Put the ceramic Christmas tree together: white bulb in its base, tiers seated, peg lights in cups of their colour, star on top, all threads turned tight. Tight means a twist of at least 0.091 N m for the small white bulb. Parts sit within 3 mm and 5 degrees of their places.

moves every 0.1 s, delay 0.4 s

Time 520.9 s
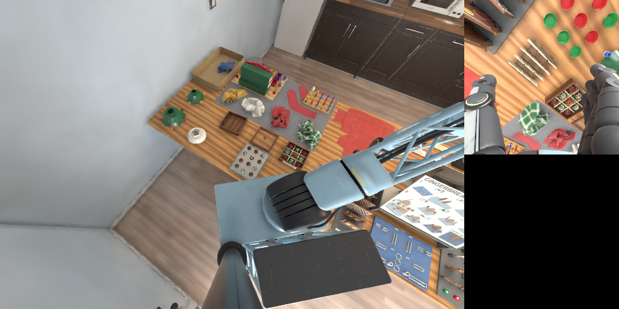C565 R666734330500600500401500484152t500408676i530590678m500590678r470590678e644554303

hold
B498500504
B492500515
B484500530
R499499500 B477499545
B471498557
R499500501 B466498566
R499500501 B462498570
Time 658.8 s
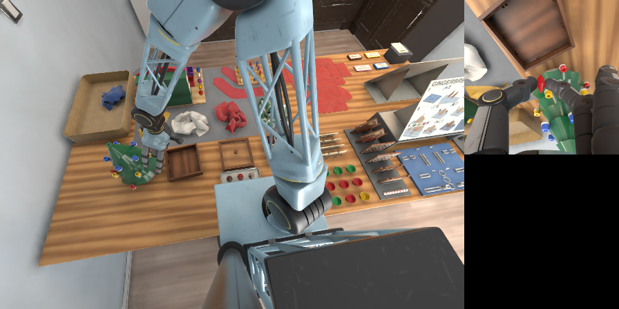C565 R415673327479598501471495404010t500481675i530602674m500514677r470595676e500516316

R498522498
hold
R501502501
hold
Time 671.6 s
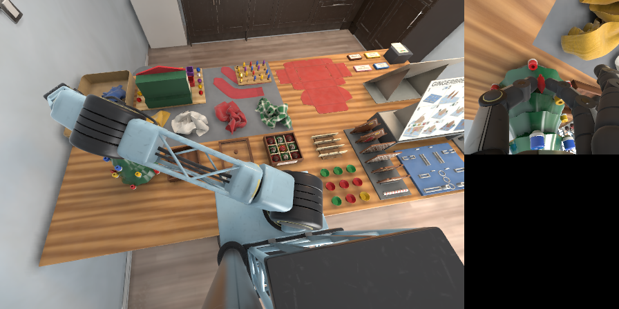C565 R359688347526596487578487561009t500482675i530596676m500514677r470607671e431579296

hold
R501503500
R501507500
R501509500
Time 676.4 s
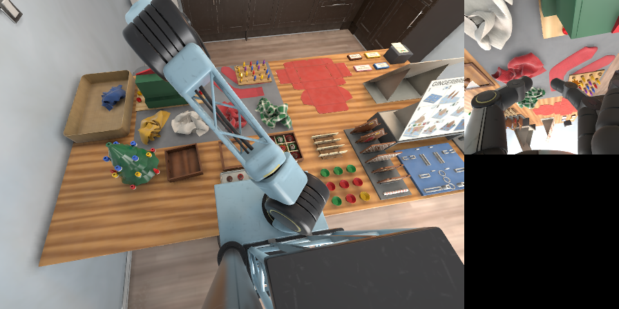C565 R451658440541590512497489599031t500472676i530620661m500526678r470624657e467552336

R546514545502483497500i500503497
R545515545502484497500i500506494
R545516545503484498500i500507494
R544517546503484498500
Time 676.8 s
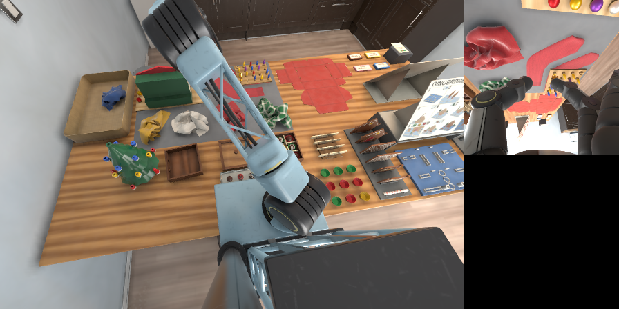C565 R470662459541588522473489596031t500472676i530619662m500526678r470624657e475554344

R545518546503484498500i500503497
R544520546503484498500i500503497
R543521546503484498500i500502498
R543521546503485498500i500503497
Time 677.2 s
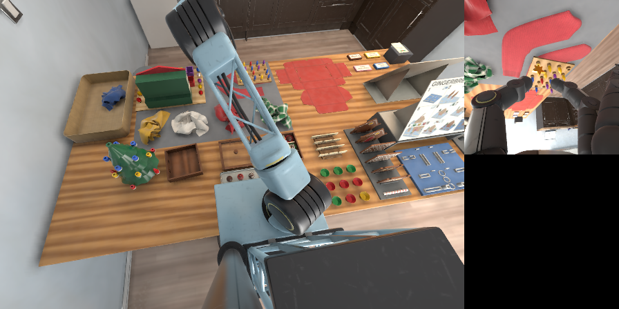C565 R491669479538586534449489585031t500472676i530622660m500526678r470624657e484557355

R542522547503485499500i500505496
R541524547503485499500
R540525547503486499500
R538526546503487499500
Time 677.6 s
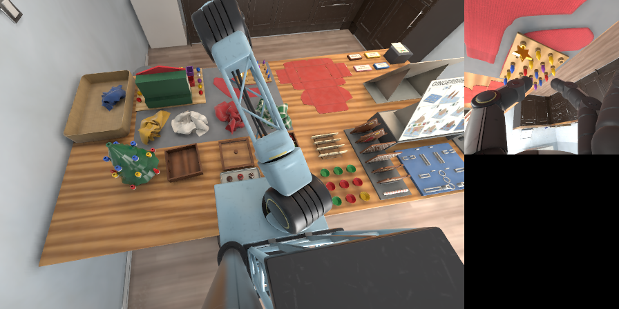C565 R506676496533584543433489574031t500472676i530621660m500526678r470624657e497565367

R534527542503488500500
R528525536503489500500
R519521525503492500500
R510516516503494500500
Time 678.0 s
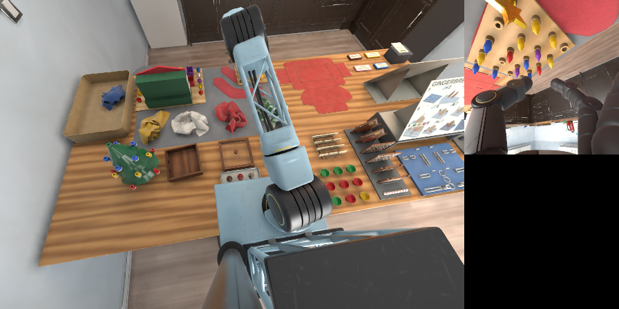C565 R522686515526582550420489559031t500472676i530623659m500526678r470624657e514578379

R503510507
R501504502501499501500
hold
R500499500
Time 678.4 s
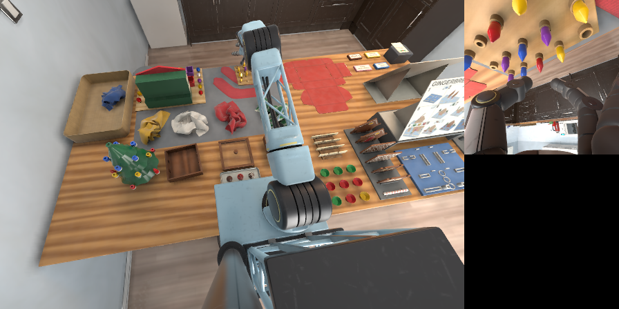C565 R533696528520581556412489547031t500472676i530623658m500526678r470624657e525591385

hold
R499505500t500503500i500501499m500497500
R499515499t500506500m500493500
R500522499t500510500m500490500
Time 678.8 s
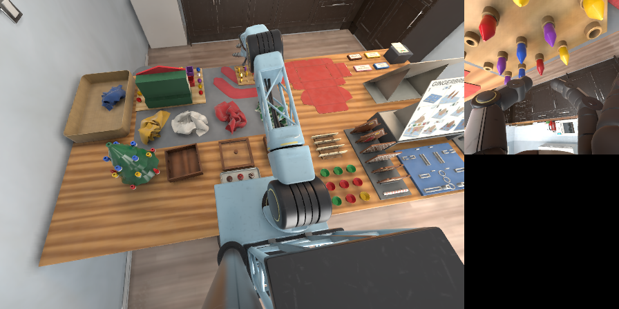C565 R533697529518580557412488546031t500472676i530623658m500526678r470624657e526592386

R500521500t500505500i500502498m500496500
R500514500t500503499i500501499m500495498r500498502
R500507500t500501500i500502498m500499500r500501500
R500502500t500504500m500496500
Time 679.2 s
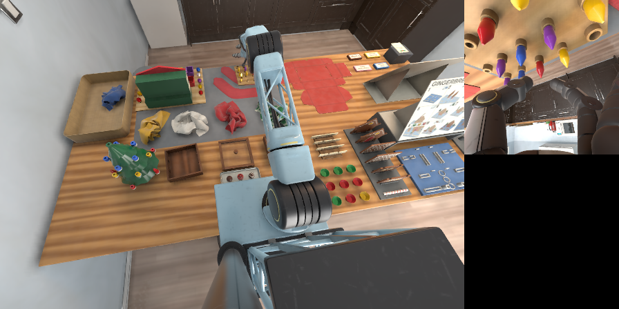C565 R532701529518580557412488546024t500475676i530623659m500522678r470624657e526595386

Ri500503497
Rm500496500
Rt500501500m500497499r500499501
Rt500504498i500500499m500491496r500496504
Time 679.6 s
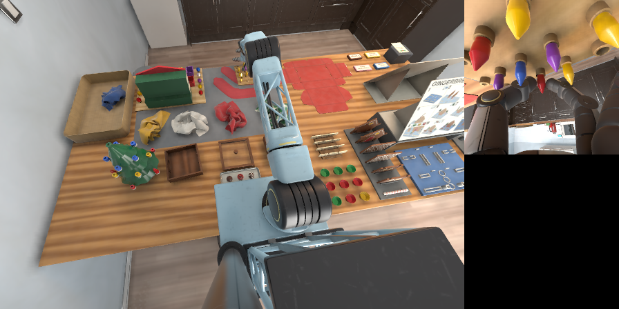C565 R533706529518580557412488546015t500479675i530622660m500517677r470624657e526598387

Rt500508497i500496503m500486494r500493506
Rt500508496i500493506r500492507
R500493500t500509497i500494505m500487495r500490508
R500480500i500495503r500492506
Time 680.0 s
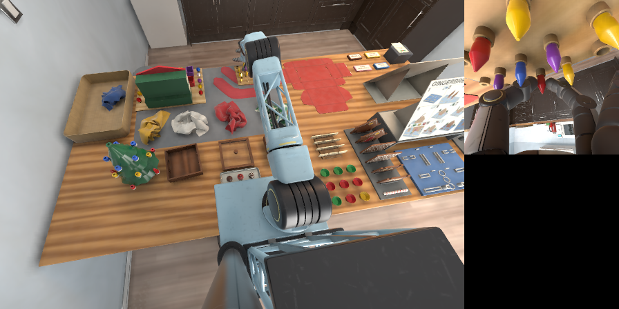C565 R533706529518580557412488546011t500481676i530619662m500515677r470624658e526598387

R497463496500504500500i500496503r500493505
R491452489500511500500i500497502r500495503
R481449479500517500500
R472453468499520500500r500497502
